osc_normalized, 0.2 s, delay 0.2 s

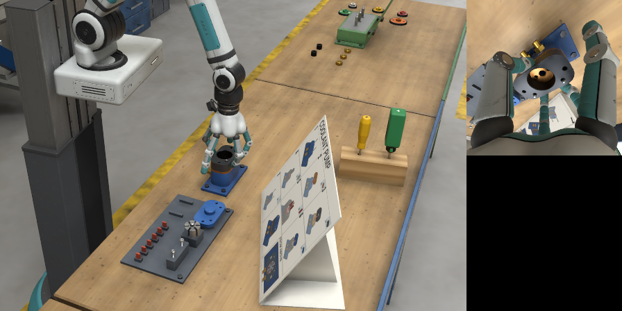R 462 -63 80, 0 0 -100, 99 -13 0, 58, tips 0 -39 146, 89 -29 145, 21 29 146, -21 29 146, -89 -29 145. Base. Camera 853 -1444 1020, -22 81 -55, 96 28 3

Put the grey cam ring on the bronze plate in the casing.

[0.000, 0.000, 0.000, 0.000, 0.000, 0.000, 0.24, 0.000, -0.060, 0.016, 0.000, 0.000, 0.000, 0.010, 0.042, 0.010, -0.012, 0.044, 0.010, 0.000, 0.000, 0.000, 0.000, 0.000, 0.000]
